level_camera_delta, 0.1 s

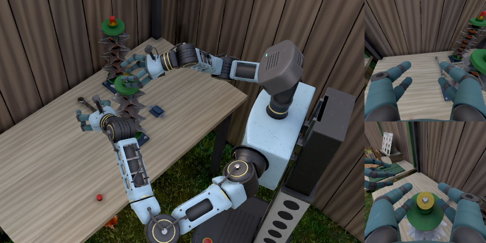R -136 1041 1004, -93 36 -9, -9 0 100, 48, tips 19 -32 131, 19 32 131, -19 31 131, -19 -32 131. L -242 1070 853, -54 50 68, 78 0 62, 54, tips 19 35 131, 19 -35 131, -19 -35 131, -19 35 131. Base. Camera 1429, 4 79 61, 100 -5 0

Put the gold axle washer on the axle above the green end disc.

R502495500499500511501t500500500i500500500m500500500r500500500 L500500500500500500499i500500500m500500500r500500500 B500500500
